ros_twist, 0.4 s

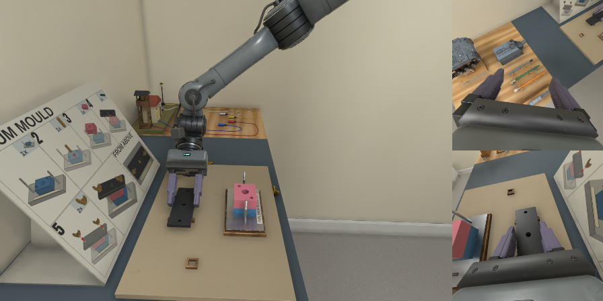R 501 -206 38, 0 81 -59, 100 0 0, 49. L 358 389 248, 57 -35 -74, -64 -75 -14, 94. Base. Camera 396 308 432, 2 -89 -45, -100 -3 2

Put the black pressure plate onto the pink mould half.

right_twist: {linear: {x: -0.016, y: -0.001, z: 0.032}, angular: {x: 0.00, y: 0.00, z: 0.00}}
right_gripper: {position: 0.039}
left_twist: {linear: {x: 0.000, y: 0.000, z: 0.000}, angular: {x: 0.00, y: 0.00, z: 0.00}}
left_gripper: {position: 0.094}
cmd_vel: {linear: {x: 0.000, y: 0.000}, angular: {z: 0.000}}
